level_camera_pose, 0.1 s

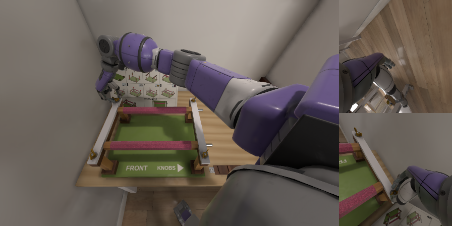R -259 368 405, 17 98 9, -86 19 -46, 18, tips 14 30 124, 23 63 125, 6 64 125, -10 40 66. L -11 843 -447, 92 40 -7, 33 -64 69, 96, tips 15 12 123, 21 -106 124, 4 -106 125, -13 -107 122. Base. Head -40 50. Camera 1327, 0 76 65, 100 0 0
R435592351517598509414519454018t500500500i500500500m500500500r500500500 L497711138592540493533436569096t500500500i500500500m500500500r500500500 B500500500 E500500

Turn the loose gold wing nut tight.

R435592351519598501402519501017t500501500i500499500m500499500
